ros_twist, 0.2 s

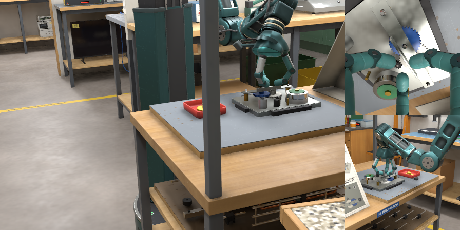R 444 -208 69, 0 0 -100, 4 100 0, 23, tips 0 -19 137, 17 10 137, -17 10 136. Base. Camera 1034 -1368 411, -61 73 -31, 78 63 -5

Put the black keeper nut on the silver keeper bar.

twist: {linear: {x: -0.042, y: -0.023, z: 0.059}, angular: {x: -0.01, y: -0.01, z: -0.38}}
gripper: {position: 0.023}
thumb: {thumb_x: 0.000, thumb_y: 0.000, thumb_z: 0.000}
index: {index_x: 0.000, index_y: 0.000, index_z: 0.000}
middle: {middle_x: 0.005, middle_y: -0.003, middle_z: 0.002}
cmd_vel: {linear: {x: 0.000, y: 0.000}, angular: {z: 0.00}}
